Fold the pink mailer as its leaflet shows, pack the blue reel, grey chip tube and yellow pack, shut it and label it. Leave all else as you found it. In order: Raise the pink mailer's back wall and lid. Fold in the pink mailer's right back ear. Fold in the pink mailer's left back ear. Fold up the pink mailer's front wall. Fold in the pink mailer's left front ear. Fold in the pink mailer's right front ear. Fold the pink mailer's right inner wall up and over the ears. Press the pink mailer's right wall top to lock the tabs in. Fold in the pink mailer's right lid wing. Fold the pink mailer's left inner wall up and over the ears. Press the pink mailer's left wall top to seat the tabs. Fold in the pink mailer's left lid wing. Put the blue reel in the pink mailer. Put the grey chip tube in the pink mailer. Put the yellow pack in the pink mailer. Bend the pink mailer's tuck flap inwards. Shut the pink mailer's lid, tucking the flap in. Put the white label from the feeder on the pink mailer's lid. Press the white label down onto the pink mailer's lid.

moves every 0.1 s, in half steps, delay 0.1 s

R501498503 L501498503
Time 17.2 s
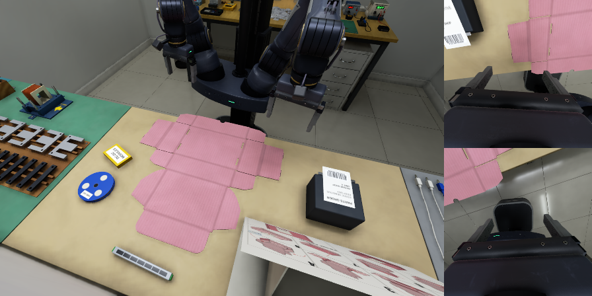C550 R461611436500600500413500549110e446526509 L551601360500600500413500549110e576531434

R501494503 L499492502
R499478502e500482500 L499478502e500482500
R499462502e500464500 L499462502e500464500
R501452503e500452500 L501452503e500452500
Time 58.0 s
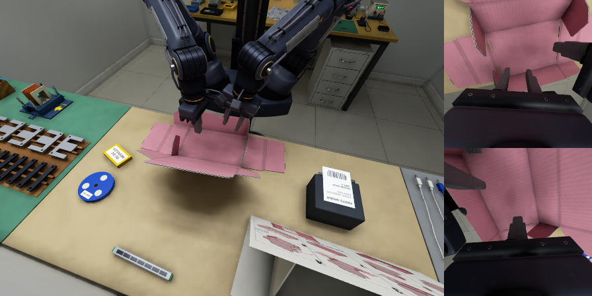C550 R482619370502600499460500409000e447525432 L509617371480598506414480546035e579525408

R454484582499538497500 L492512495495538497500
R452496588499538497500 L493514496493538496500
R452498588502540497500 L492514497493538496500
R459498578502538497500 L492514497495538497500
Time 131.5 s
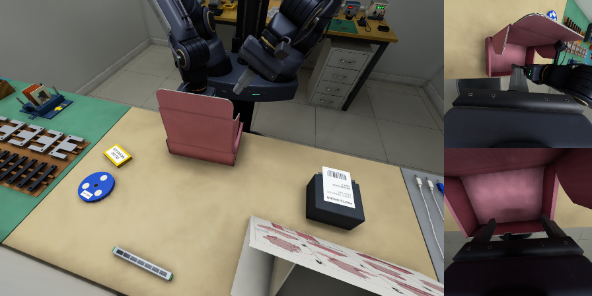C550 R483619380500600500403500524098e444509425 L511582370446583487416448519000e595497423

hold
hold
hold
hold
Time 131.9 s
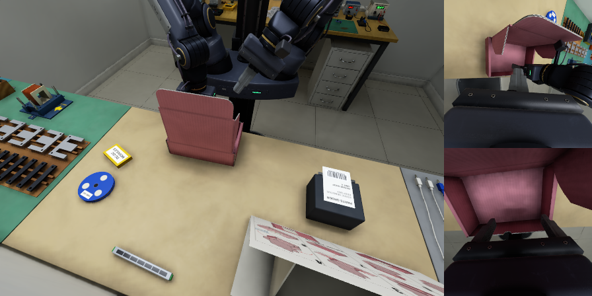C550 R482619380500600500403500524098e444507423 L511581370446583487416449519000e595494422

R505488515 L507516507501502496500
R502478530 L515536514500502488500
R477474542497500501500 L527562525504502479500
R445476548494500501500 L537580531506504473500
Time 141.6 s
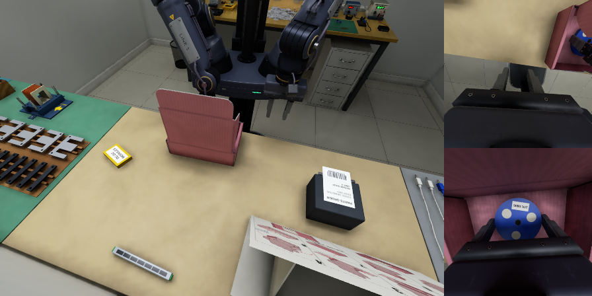C550 R488638369494597475402500522099e457515407 L546608375500600500403500522040e585495417

hold
hold
R501496503
R502484508
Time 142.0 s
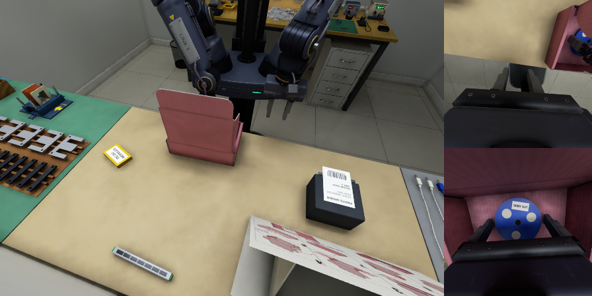C550 R488639369494597475403500522110e457516407 L546608374500600500403500522040e585495417

R503468517e487482523
R505444529e483466541
R508426539
R509418544
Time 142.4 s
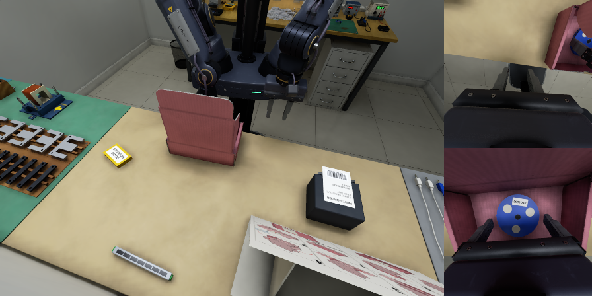C550 R489632372494597475403500522110e455512412 L546608374500600500403500522040e585495417

R510420543
R509436534
R504454527503500499497
R497472522508500498500
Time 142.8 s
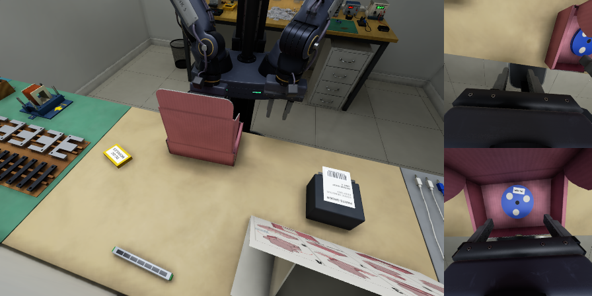C550 R490617379494596474402500522110e452502426 L546608375500600500403500522040e585495416

R493478522517500497500
R489480524525502495497
R487478527528500494500
R488478526526500493497
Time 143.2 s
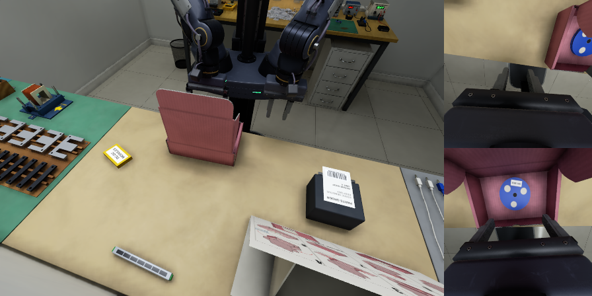C550 R489612384496599484403500523104e449500431 L546608374500600500403500522040e585495416

R492480523522500495500
R495488516514500497497
hold
R501500503500500500497
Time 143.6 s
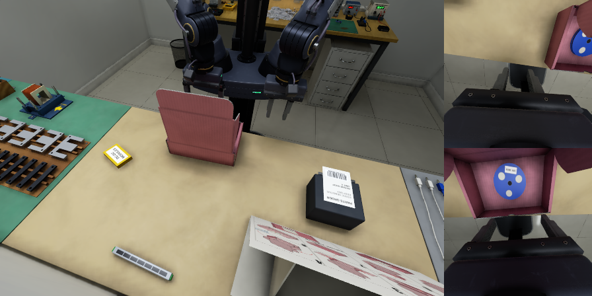C550 R487608388500600500403500522098e445501433 L546608374500600500403500522040e585495416

hold
R501500503500500500497
hold
R499498502500500500497 B500499502
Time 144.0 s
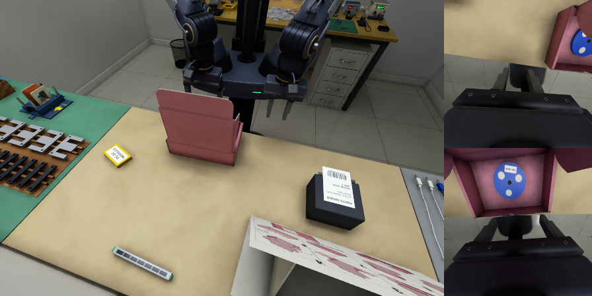C550 R487608388500600500403500522092e445501433 L546608374500600500403500522040e585495416

B501491511
R500498500500500500497 B503476527
B506461546
R493500503500500500497 B508449560
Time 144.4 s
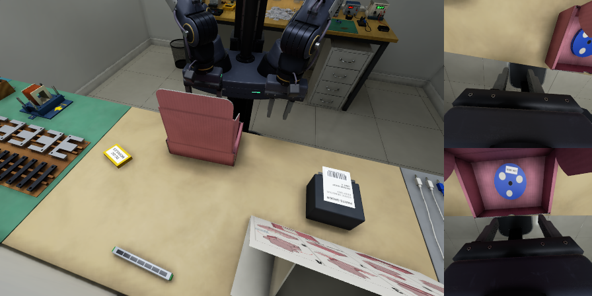C550 R487608387500600500402500519086e442501431 L547608375500600500402500519040e583495418

R496500502 B509443566
R501500503500500500497 B510442568
R499500502 B509448562
R502498501500500500497 B507457551
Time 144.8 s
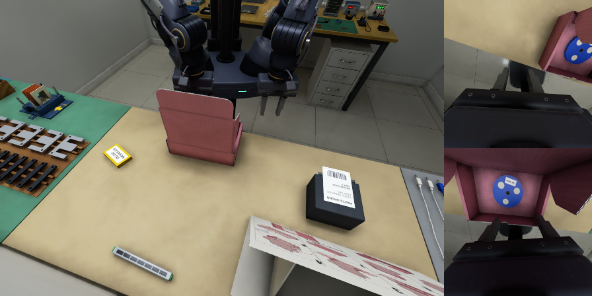C550 R480608379500600500400500501080e430501414 L541608378500600500400500501040e570495427

B504469537
R502498504500500500497 B502486518
hold
R505498503500500500497
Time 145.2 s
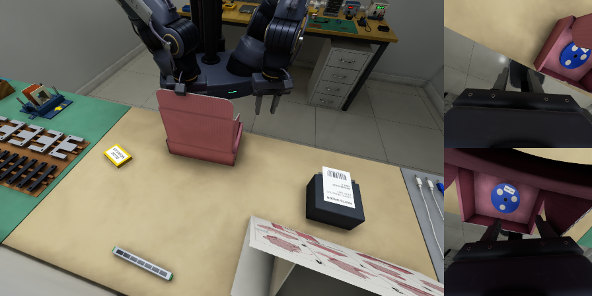C550 R477608374500600500400500490074e424501403 L538608380500600500400500490040e561495432

hold
R497500501498500499497
hold
R499498502500500500497
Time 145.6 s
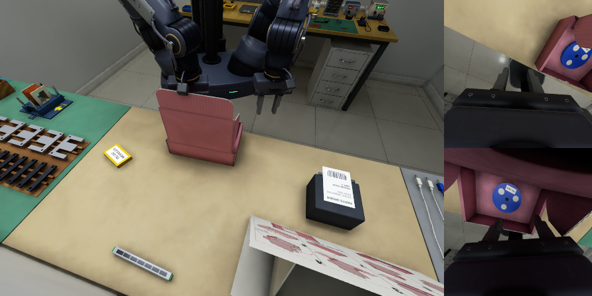C550 R478608374501600500400501490068e424501403 L539608380500600500400500490040e562495432

hold
R501498503500500500497
hold
R501500503499500502497
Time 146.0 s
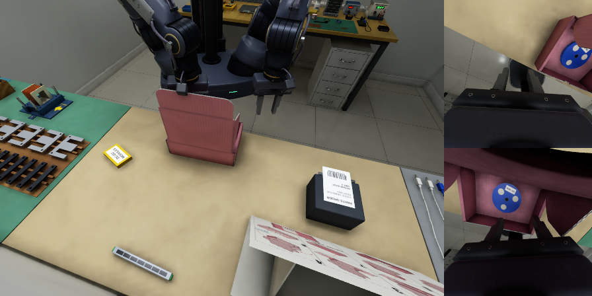C550 R478608374501600500400501490063e424501403 L539608380500600500400500490040e562495432

R499498502500500500500
R499498502500500500497
hold
R501500503500500500497
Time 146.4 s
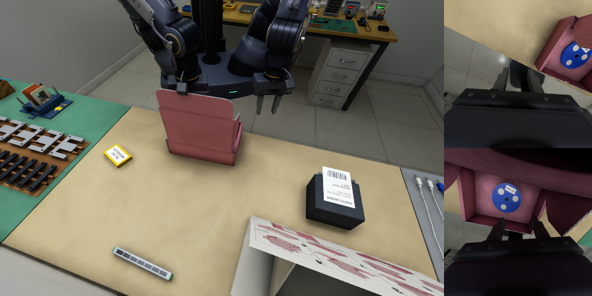C550 R478608374500600500400500490057e424501403 L539608380500600500400500490040e562495432

hold
R499498502500500500497
R499498502
R500498500500500500497
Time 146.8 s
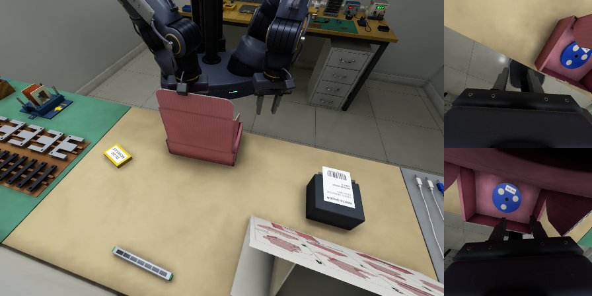C550 R478608374500600500400500490051e424501403 L539608380500600500400500490040e562495432

hold
R501500503500500500497
hold
R498500503500500500497
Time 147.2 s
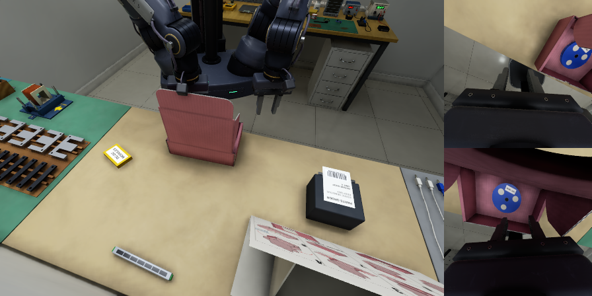C550 R478608374500600500400500490045e424501403 L539608380500600500400500490040e562495432

R485500512500496500500
R469502525497492501500
R444506542496488502500
R425512556498484503500
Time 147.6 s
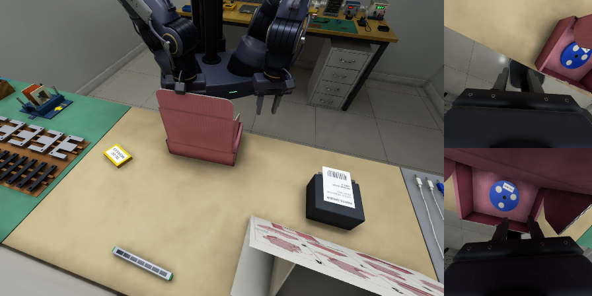C550 R476608376500600500401500488042e422500406 L539608380500600500400500490040e562495432

R411514566498480503500
R404514566498478503497
R394510545497476505500
R389508513497474505500
